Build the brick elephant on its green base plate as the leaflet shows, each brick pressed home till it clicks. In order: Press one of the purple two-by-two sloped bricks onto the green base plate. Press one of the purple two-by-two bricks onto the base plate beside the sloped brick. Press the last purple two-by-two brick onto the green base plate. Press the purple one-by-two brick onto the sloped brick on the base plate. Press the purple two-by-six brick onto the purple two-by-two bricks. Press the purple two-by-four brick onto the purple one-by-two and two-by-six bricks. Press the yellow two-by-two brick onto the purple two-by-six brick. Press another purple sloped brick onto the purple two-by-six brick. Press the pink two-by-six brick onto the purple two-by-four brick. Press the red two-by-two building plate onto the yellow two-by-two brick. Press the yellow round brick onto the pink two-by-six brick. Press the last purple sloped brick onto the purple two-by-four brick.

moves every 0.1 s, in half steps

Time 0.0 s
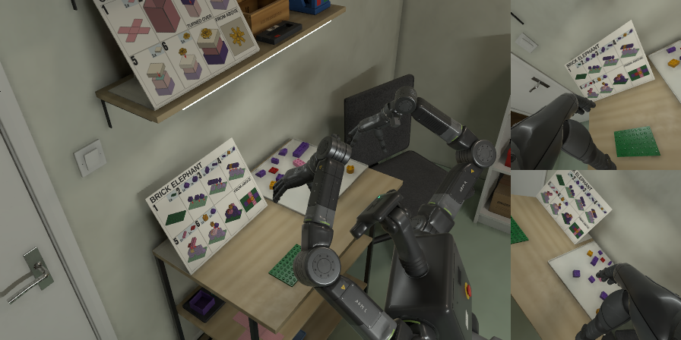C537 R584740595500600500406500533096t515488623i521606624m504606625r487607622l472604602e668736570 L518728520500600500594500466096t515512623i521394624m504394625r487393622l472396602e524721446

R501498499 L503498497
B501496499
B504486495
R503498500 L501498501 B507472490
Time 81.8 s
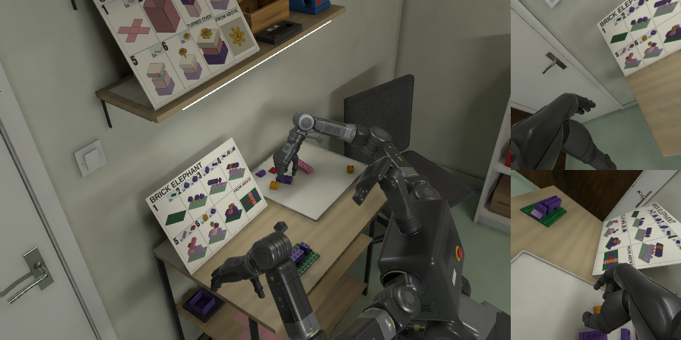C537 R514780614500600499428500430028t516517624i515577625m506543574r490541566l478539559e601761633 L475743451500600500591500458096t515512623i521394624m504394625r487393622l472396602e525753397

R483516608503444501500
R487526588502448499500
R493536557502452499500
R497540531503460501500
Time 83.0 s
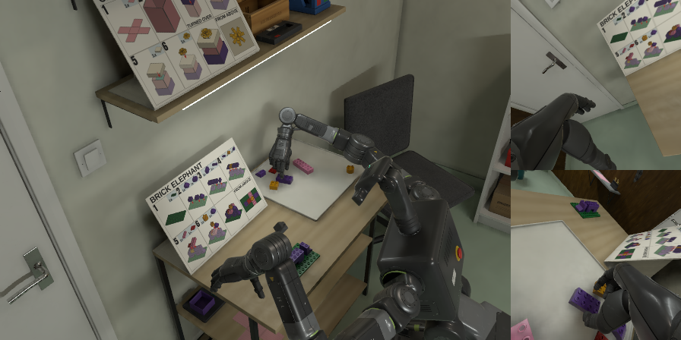C537 R511789631500600500463500407026t515518624i515575625m506543574r490541566l478539559e584762626 L475743451500600500591500458096t515512623i521394624m504394625r487393622l472396602e525753397

R502524499i500495500
R502528499t500504500i500495500
R502524499t500504500i500495500
Rt500504500i500495500e501502502
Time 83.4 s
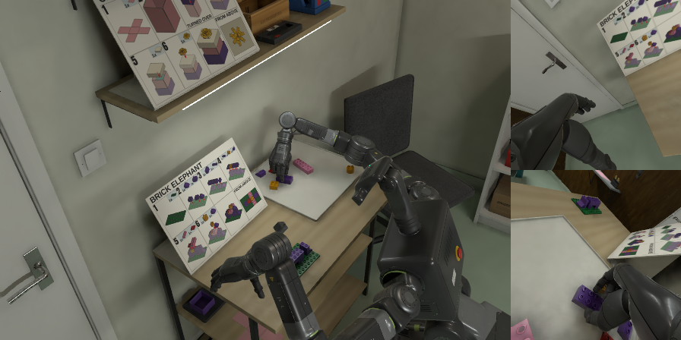C537 R511794630500600500462500407018t515524624i515569626m506543574r490541566l478539559e585765627 L475743451500600500591500458096t515512623i521394624m504394625r487393622l472396602e525753397

Rt500504500i500494500
R503498501t500501500i500498500
Rt501516496i502484495m500500498r500500498l501500499
Rt503531488i505469487m500500497r500500497l501500497
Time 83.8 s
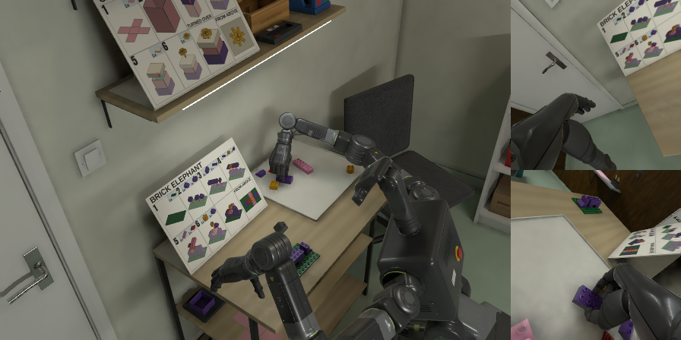C537 R511794630500600500462500407016t515525625i515567626m506543574r490541566l478539559e586765627 L475743451500600500591500458096t515512623i521394624m504394625r487393622l472396602e525753398

Rt505542480i507460479m500500497
Rt505541481m500500497r500500497l501500497
Rm500500497r500500497l501500498
Ri506460479m500500497l500500498
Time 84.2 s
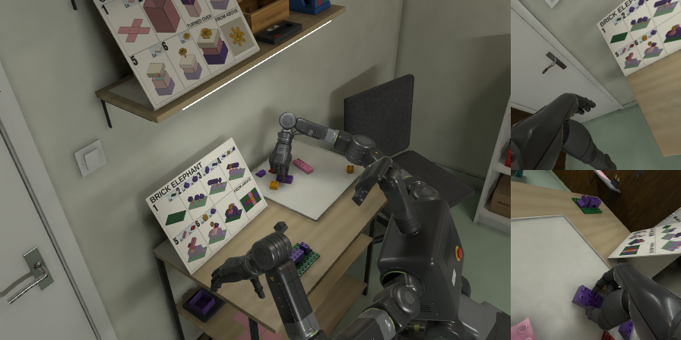C537 R511794631500600500462500407013t514527624i516566625m506544569r490541562l479540555e586764627 L475743451500600500591500458096t515512623i521394624m504394625r487393622l472396602e525753398

R501486497500502500500m500500497r500500497l500500498
R501462497500508500500
R503440485500520500500t507537482i507463480m500500497r500500497l500501498
R508422461500534500500t505537482i506467482m500500497r500501497l500501498
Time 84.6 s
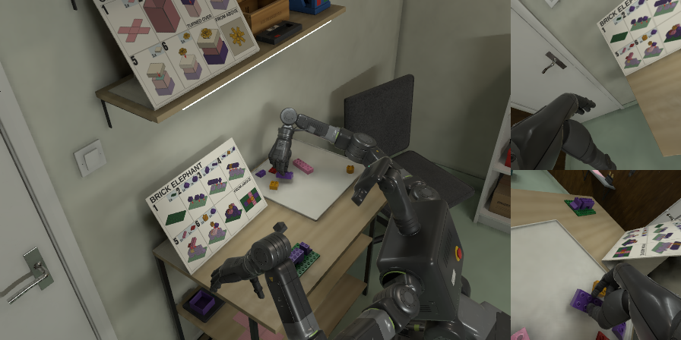C537 R511786629500600500454500411004t515532623i516557623m506543566r490541559l479540553e586762627 L475743451500600500591500458096t515512623i521394624m504394625r487393622l472396602e525753398

R511424427501546502500
R514446395501552502500t505537482i506469483m500501498l500501499e562486529
R516470374498556501500t505532485i505474486r499501499l500501499e560488526
R517488359497560499500t506527487i504480489
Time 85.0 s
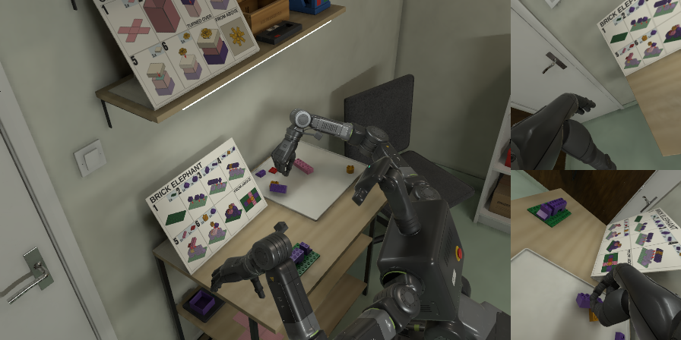C537 R513777609500600501427501432000t513541621i518548620m506544563r490542557l478541551e598759632 L475743451500600500591500458096t515512623i521394624m504394625r487393622l472396602e525753398

R518496349498564501500t502493504i497514506m500500503r500500502l500499502
R515498381498552501500t502498503i498509505m500499511r500498510l501498508
R511498439t502500503i498506504l501498508
Rt501504501i500499501
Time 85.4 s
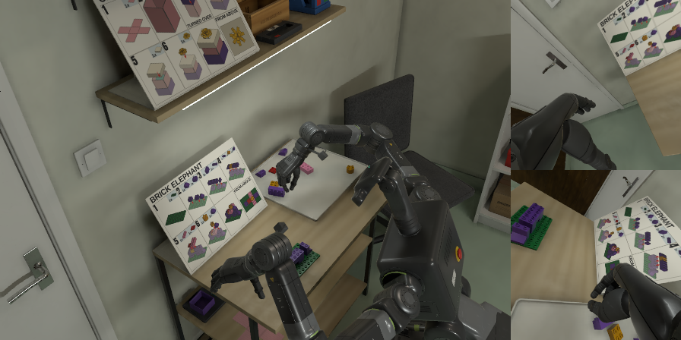C537 R515777590500600501411500455000t514539624i516557626m506543573r490540566l479539559e601756633 L475743451500600500591500458096t515512623i521394624m504394625r487393622l472396602e525753398

R501500502i501496500
R501498502t501503500i501494500
Rt502516493i503483493m500500499r500500498l500500499
R503498501t503525488i504476488m500500497l500500498
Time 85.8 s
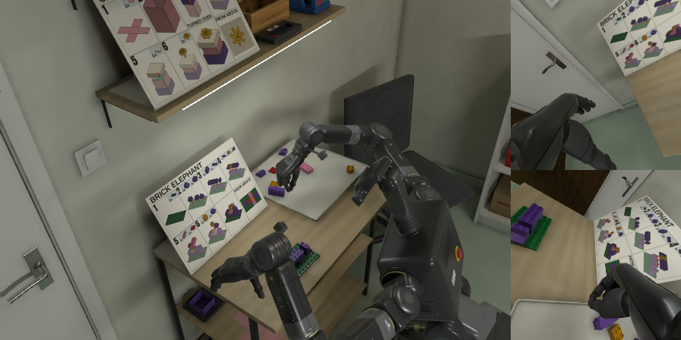C537 R514777590500600500411500455000t515542624i517552625m506543574r490540565l479539559e601756633 L475743451500600500591500458096t515512623i521394624m504394625r487393622l472396602e525753398

R498500505504508502500t502512494i502489494m500500498
R494500510505514504500t500482502i498517502m500500501r500501500l501500500
R494500513507520505500t501460502i498538501r500500501l500500502
R493500516509520504500t500459501i498538501m500500502
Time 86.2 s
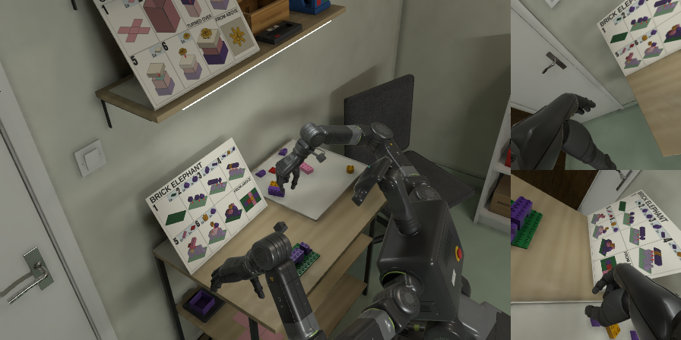C537 R513778592498600504407500463027t515519626i515577627m506543574r490540565l479539559e602756633 L475743451500600500591500458096t515512623i521394624m504394625r487393622l472396602e525753398

R491500517509522504500t500472499i499526499r500500501
R489502518509524504500
R488502519511524503500
R487502521513524502500i500501499
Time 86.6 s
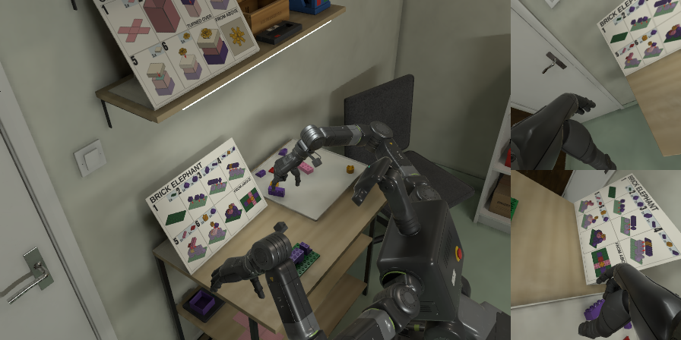C537 R511778595498599510403500476053t515500625i515593626m506543574r490540566l478539560e601754632 L475743451500600500591500458096t515512623i521394624m504394625r487393622l472396602e525753398

R485502522513526502500
R483504523511528503500
R483504523513528502500
R484506525513526502500
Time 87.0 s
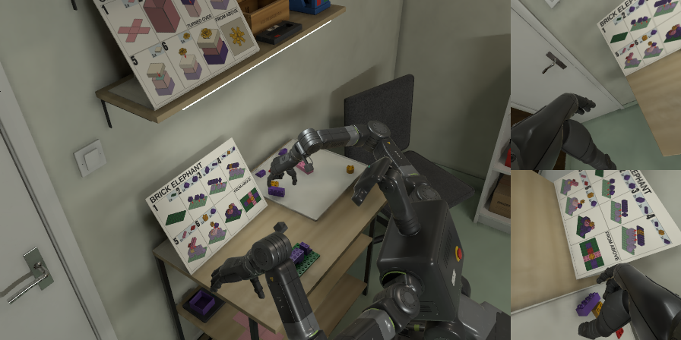C537 R507779601500598519400500496054t515500625i515594625m506543574r490540566l478539560e599752631 L475743451500600500591500458096t515512623i521394624m504394625r487393622l472396602e525753398

R483504523513526502500e481484488
R485506522513526502500
R486504520512526500500
R488506519512524498500
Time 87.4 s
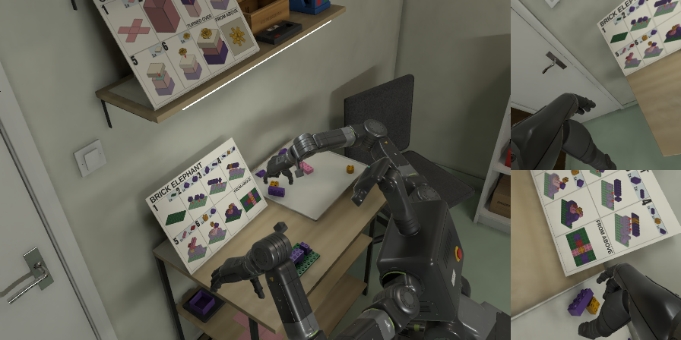C537 R504781605503596526401500513054t515500625i515594625m506543574r490540566l478539560e595749628 L475743451500600500591500458096t515512623i521394624m504394625r487393622l472396602e525753398

R488506516512524498500
R490508515511524499500
R493510511509522500500
R496510509509518500500
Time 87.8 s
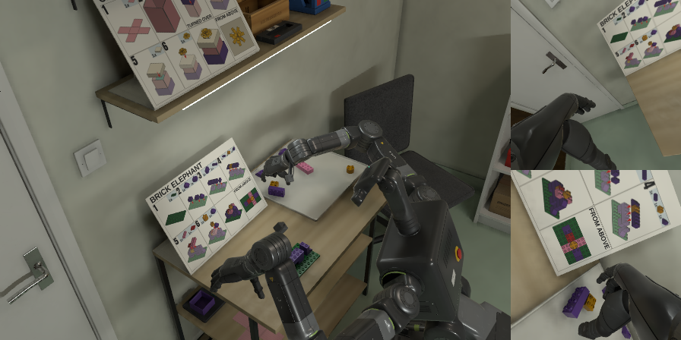C537 R502783608509594532404500528054t515500625i515594625m506543574r490540566l478539560e590748625 L475743451500600500591500458096t515512623i521394624m504394625r487393622l472396602e525753398

R498512504508516498500
R498512504508516498500
hold
R501502502
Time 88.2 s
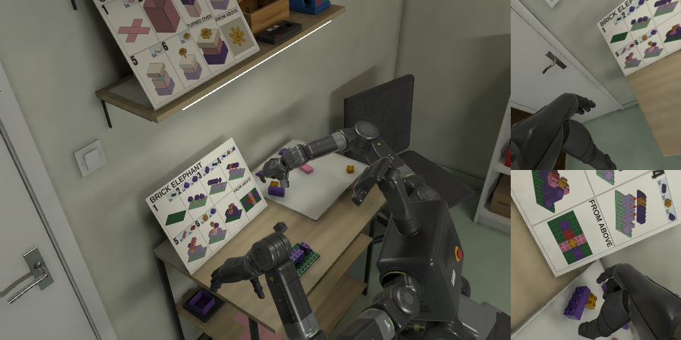C537 R502785609513593535407500536054t515500625i515594625m506543574r490540566l478539560e587748623 L475743451500600500591500458096t515512623i521394624m504394625r487393622l472396602e525753398

R504498502500502500500
hold
hold
R503516501
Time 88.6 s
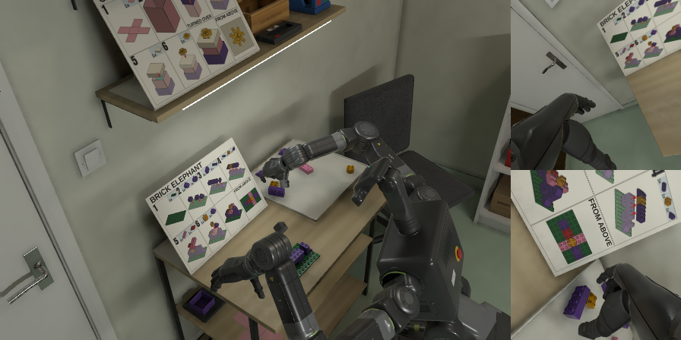C537 R502785609514593535407500537054t515500625i515594625m506543574r490540566l478539560e587747623 L475743451500600500591500458096t515512623i521394624m504394625r487393622l472396602e525753398

R504532502500498500500e499508503
R504538502e500512504
R504530502
R504518500
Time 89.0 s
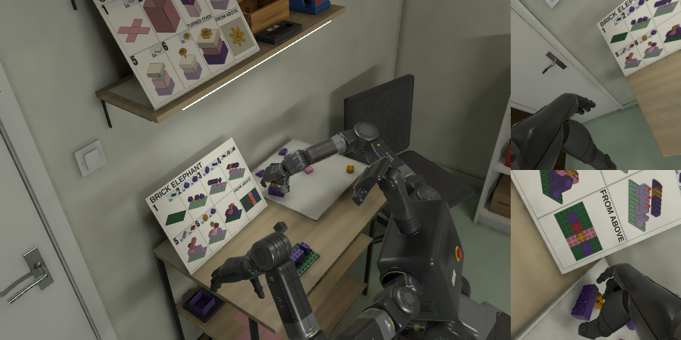C537 R502791609514593535407500536054t515500625i515594625m506543574r490540566l478539560e587749624 L475743451500600500591500458096t515512623i521394624m504394625r487393622l472396602e525753398

R503508501
hold
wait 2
R503504501t500504500i500494501
R503510501
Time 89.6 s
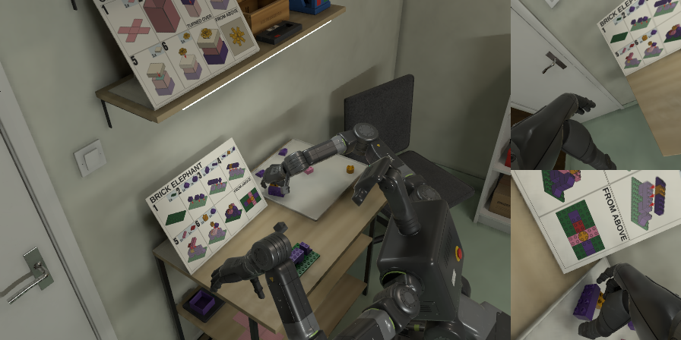C537 R502792609513593535407500536052t515501625i515593625m506543574r490540566l478539560e587750624 L475743451500600500591500458096t515512623i521394624m504394625r487393622l472396602e525753398

R503510501t500504500i500495500
Rt500504500i500497500
Rt500504500i500498500
Rt500504500i500496500
Rt500504500
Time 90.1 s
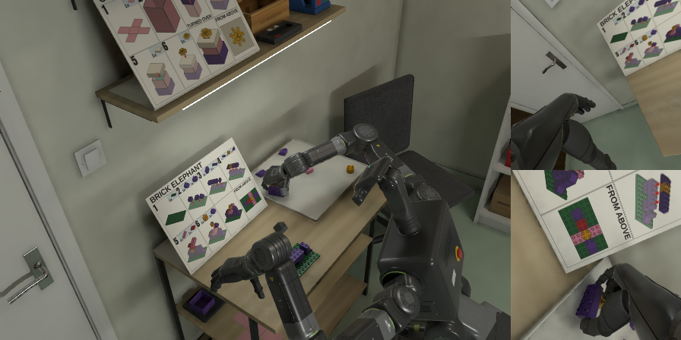C537 R502794609513593535407500536042t515507625i515585626m506543574r490540566l478539560e587751625 L475743451500600500591500458096t515512623i521394624m504394625r487393622l472396602e525753398

Ri500497500
Rt500502500
Rt500509500i501490500m500500498r500500498l501500498
Rt501517499i502482498m500500497r500500497
Rt501520498i502480497m500500497l501500497
Rt501521497i501480497m500500497r500500497
R503488501t501522497i501480497m500500497r500500497l501500497
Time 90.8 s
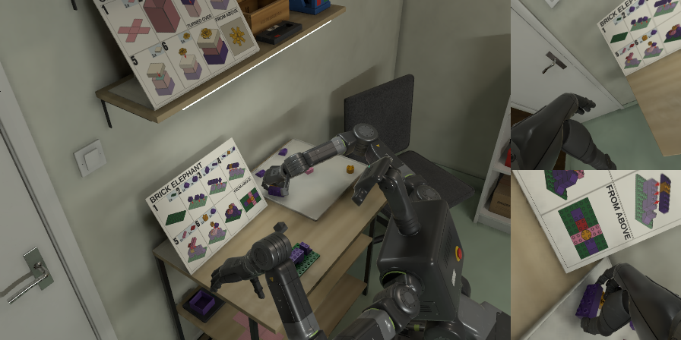C537 R502794609514593535407500536039t515509625i515582625m506543571r490540563l479539557e587751625 L475743451500600500591500458096t515512623i521394624m504394625r487393622l472396602e525753398

R503470501497496502500m500500497
R510454501487488505500m500500497r500500497l500500498
R522452499472478507500m500500497l500500498
R543460494461470508500
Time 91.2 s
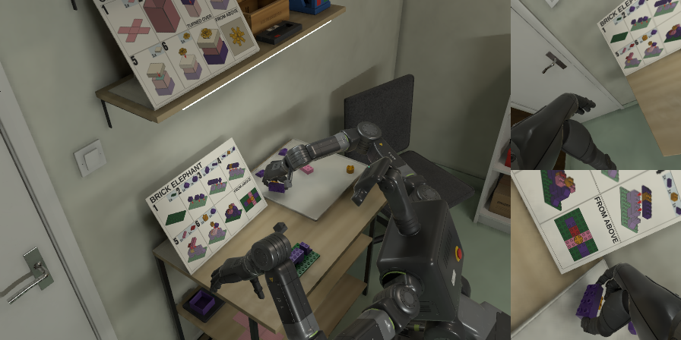C537 R503787609509596528404500529039t515509624i515582625m506544567r490540559l479539554e592750627 L475743451500600500591500458096t515512623i521394624m504394625r487393622l472396602e525753398

R559472487452464509500m500500497r500501498l500501498
R571484483448460506500
R576494480445458504500e591546538
R576502480443456500500m500501499r500501499l500501499e580542528
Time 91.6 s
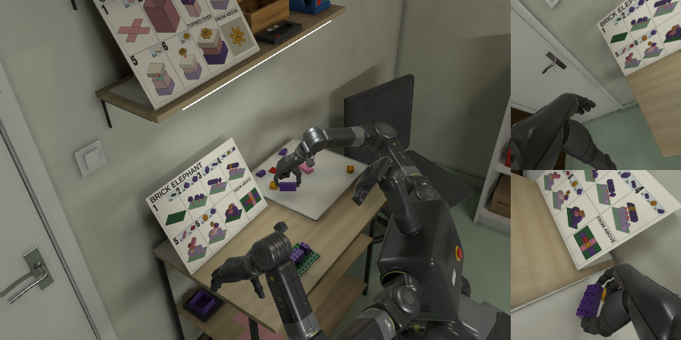C537 R515784604500600497400501504039t515509624i515582625m506544564r490541558l479540552e609758635 L475743451500600500591500458096t515512623i521394624m504394625r487393622l472396602e525753398

R568508482442456496500e562546520
R557514486442456491500
R546524488444456486500m500501499r499501499l500501499
R532532491446458482500
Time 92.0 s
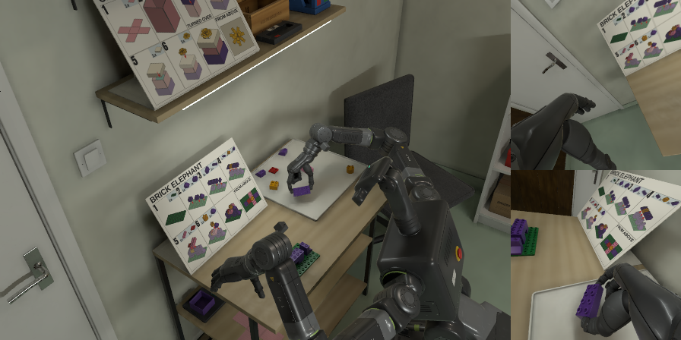C537 R526786599510592462403500475039t515509624i514582625m506545563r490542557l478541551e618766638 L475743451500600500591500458096t515512623i521394624m504394625r487393622l472396602e525753398

R519538496451460482500
R508536498457464481500
R503532501467472482500
R500522500479480487500
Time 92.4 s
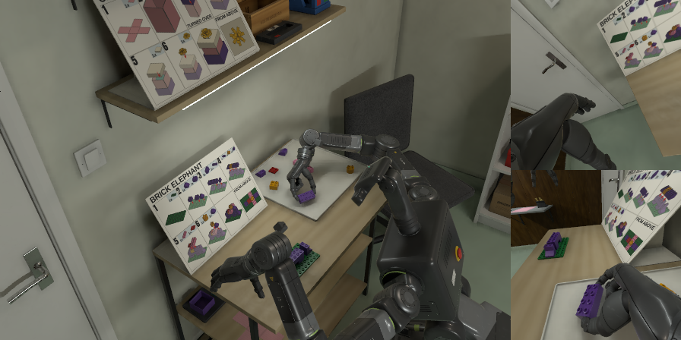C537 R529793598531576442412500453039t515509624i514582625m506545562r490542556l478542551e611773637 L475743451500600500591500458096t515512623i521394624m504394625r487393622l472396602e525753398

R500514500
hold
R502500499500500500500
hold
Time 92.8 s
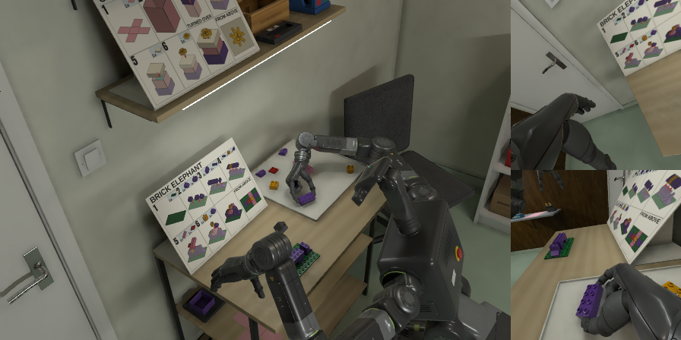C537 R529795598535572440414500449039t515509624i515582625m506545562r490542556l478542551e608775636 L475743451500600500591500458096t515512623i521394624m504394625r487393622l472396602e525753398

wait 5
R502498499
hold
hold
Rt501511499i501490499
Rt500501500i500499500
Rt500499500i500501500
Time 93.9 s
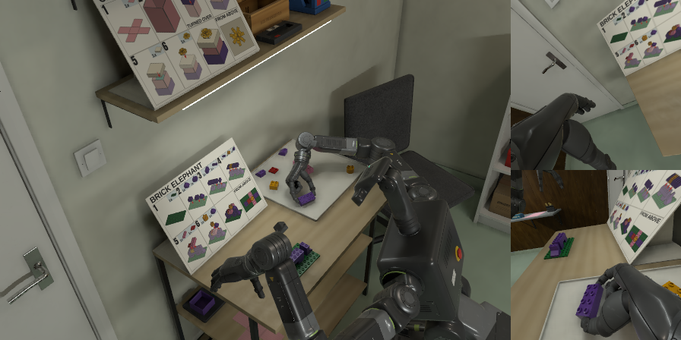C537 R529795598535572440414500449042t515508624i514584625m506545562r490542556l478542551e608775636 L475743451500600500591500458096t515512623i521394624m504394625r487393622l472396602e525753398

Rt500498500i500501500
Rt500498500i500502500
Rt500498500i500502500
Rt500495500i500506500m500499504r500500503l501498502
Rt500497500m500498507r500499504l500499502
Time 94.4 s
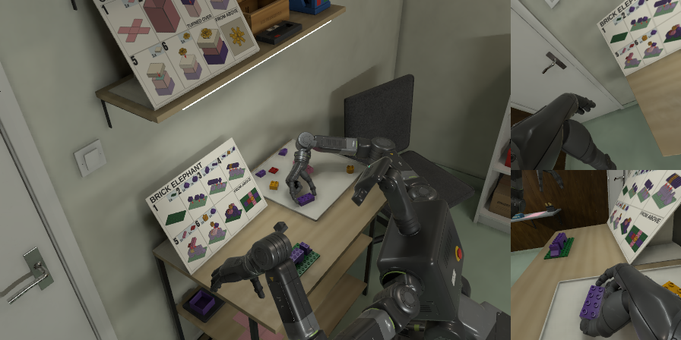C537 R529795598535572440414500449046t515505624i514587625m506545563r490542557l478542551e608775636 L475743451500600500591500458096t515512623i521394624m504394625r487393622l472396602e525753398

Ri501503500m500499508r501497505l501498506
Rm500500507r500499506l500500504
Rm500500505l500499502
Rr500501503l500500502
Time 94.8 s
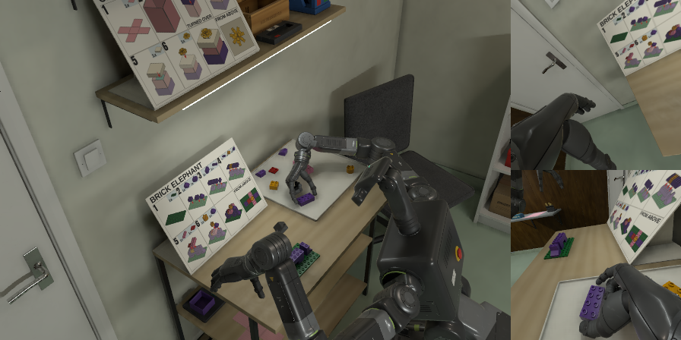C537 R529795598535572440414500449049t515503624i515590625m506544573r490540564l478540556e608775636 L475743451500600500591500458096t515512623i521394624m504394625r487393622l472396602e525753398

Rr500500502
hold
R499488503l500500502
R496474509
R495460512501504502500
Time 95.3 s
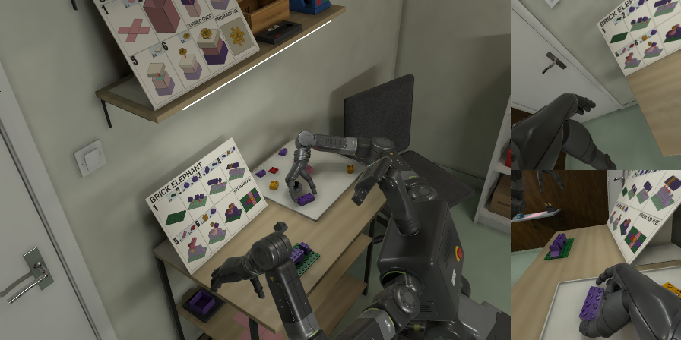C537 R529793598535572440414500449048t515503624i515590625m506543574r490540566l478540559e608774636 L475743451500600500591500458096t515512623i521394624m504394625r487393622l472396602e525753398

R498458508504508502500l501499501e503478501
R504466502509520504500e529476507
R506476499516534507500
R509484500521546509500
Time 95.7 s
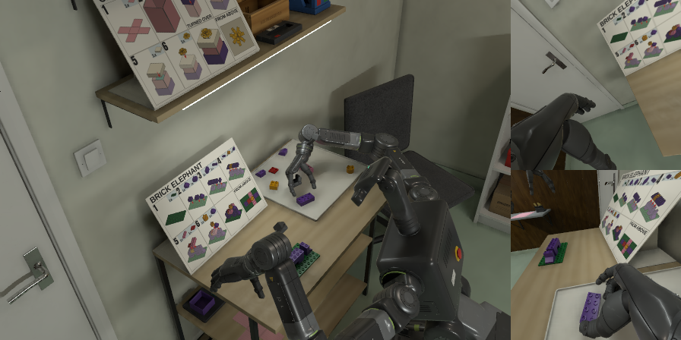C537 R528787599526576441408501460048t515503624i515590625m506543574r490540566l479539560e612770637 L475743451500600500591500458096t515512623i521394624m504394625r487393622l472396602e525753398

R508488498524554510500
R509488495527556508500
R508488493528560505500
R509490492531562501500
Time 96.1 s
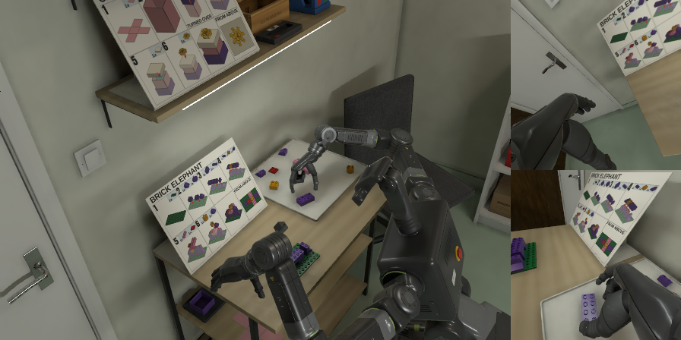C537 R528786599505585448400501491048t515503624i515590625m506543574r490540566l479539560e625767638 L475743451500600500591500458096t515512623i521394624m504394625r487393622l472396602e525753398

R508494491531564498500
R507494489532564496500
R506496490530564492500e469462494
R504496491528564489500e448450490
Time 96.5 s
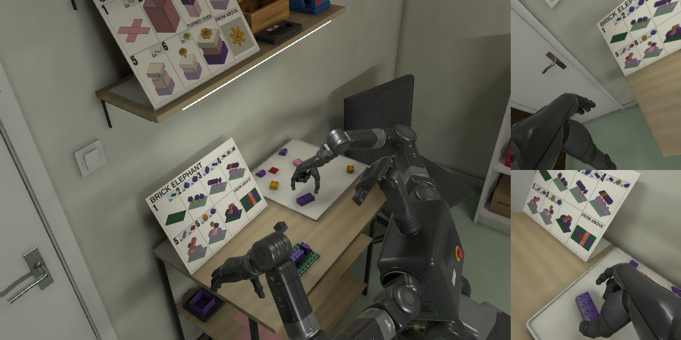C537 R529785598489595471407500537048t515503624i515590625m506543574r490540566l479539560e626762638 L475743451500600500591500458096t515512623i521394624m504394625r487393622l472396602e525753398

R504496491527562487500
R501498490525560483500
R502498492522558483500
R501502493519554480500
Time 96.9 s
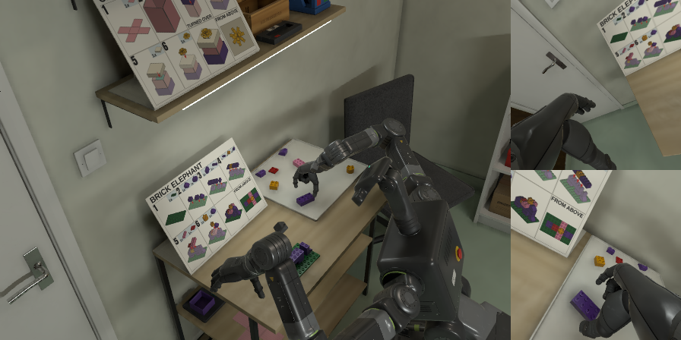C537 R529785597491599491429500571048t515503624i515590625m506543574r490540566l479539560e612752634 L475743451500600500591500458096t515512623i521394624m504394625r487393622l472396602e525753398

R500502496517548481500e422456464
R499504498512536484500
R502500499507520492500e471476482
R503500501
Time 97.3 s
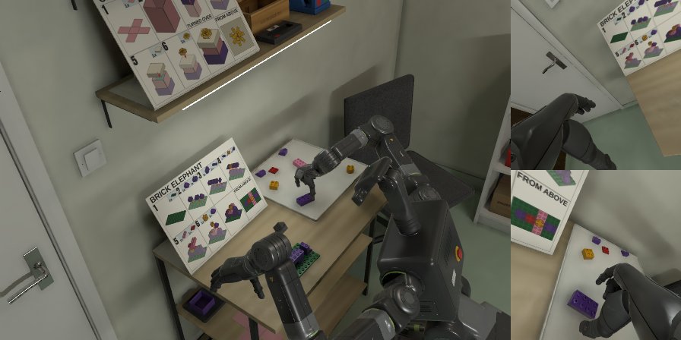C537 R529786597499600500449499586048t515503624i515590625m506543574r490540566l479539560e601745629 L475743451500600500591500458096t515512623i521394624m504394625r487393622l472396602e525753398

hold
hold
hold
hold
R504512502t500505500i500495500
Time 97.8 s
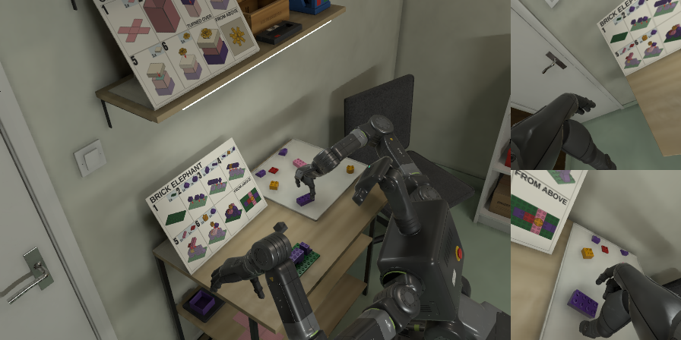C537 R529786597500600500449499586048t515503624i515590625m506543574r490540566l479539560e600745629 L475743451500600500591500458096t515512623i521394624m504394625r487393622l472396602e525753398

R504524502
R505532504t500505500i500495500
R504530502t500505500i500495500
R503526501i500495500
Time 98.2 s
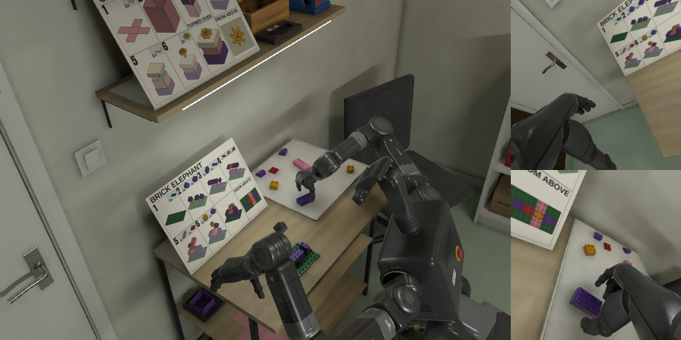C537 R530791597500600500449500586040t515509624i515584625m506543574r490540566l479539560e601748630 L475743451500600500591500458096t515512623i521394624m504394625r487393622l472396602e525753398

R502522499t500504500i500495500
R500514500t500504500i500495500
Ri500495500
R503500501t500504500i499495500
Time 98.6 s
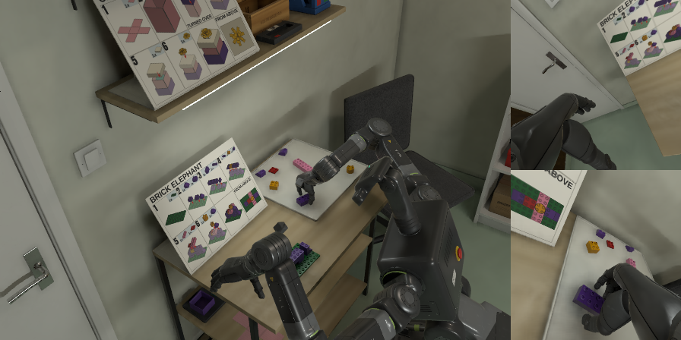C537 R530795597500600500449500586033t515513624i515578625m506543574r490540566l479539560e600749630 L475743451500600500591500458096t515512623i521394624m504394625r487393622l472396602e525753398

Rt500504500i499495500
Rt500504500i500495500
Rt500504500i500495500
Rt500504500i500495500
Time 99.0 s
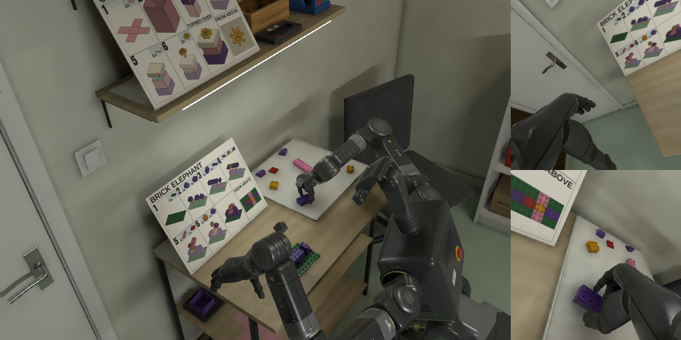C537 R530795597500600500449500586024t515518624i515572625m506543574r490540566l479539560e600749630 L475743451500600500591500458096t515512623i521394624m504394625r487393622l472396602e525753398

Rt500504500i500495500
Rt500504500i500495500
Rt500504500i500495500
Rt500504500i500494500
